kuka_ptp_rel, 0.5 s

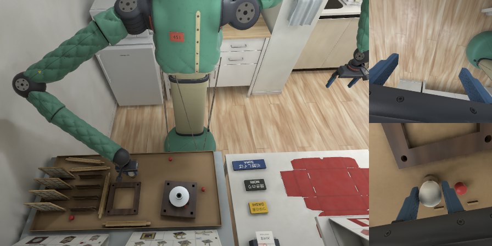R joints 65 58 -111 110 59 -56 -118, 564 -323 49, 0 1 -100, 5 -100 -1, 40. L joints 26 127 -91 114 115 -28 -29, 150 848 316, 0 0 -100, 0 -100 0, 110. Torso joints 944. Base. Camera 983 24 1146, -57 -4 -82, -2 100 -3

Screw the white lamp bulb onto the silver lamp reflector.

R: PTP_REL {A1 0.06, A2 -0.12, A3 -0.01, A4 -0.09, A5 0.18, A6 -0.28, A7 -0.03}
R: GRIP(30.0)
